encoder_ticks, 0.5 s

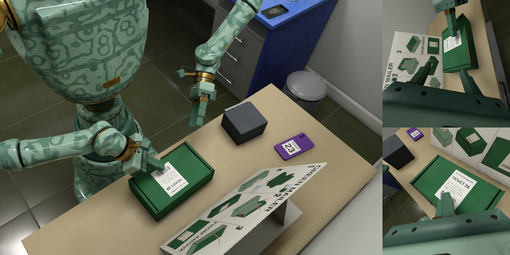R joints 44 35 -75 110 44 -53 39, 434 -21 895, 43 56 -71, 79 -61 0, 0. L joints 95 55 -139 128 137 34 -153, 405 136 963, 56 -64 -53, -55 19 -81, 70. Torso joints 399. Base. Camera 820 -301 1761, -41 42 -81, 63 77 8
2543,2449,1195,3297,2544,1442,2491,0,3125,2674,466,3499,3611,2437,310,70,399,0,0,2048

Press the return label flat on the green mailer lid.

2581,2617,1222,3437,2650,1445,2465,76,3124,2675,467,3499,3611,2437,310,70,399,0,0,2048
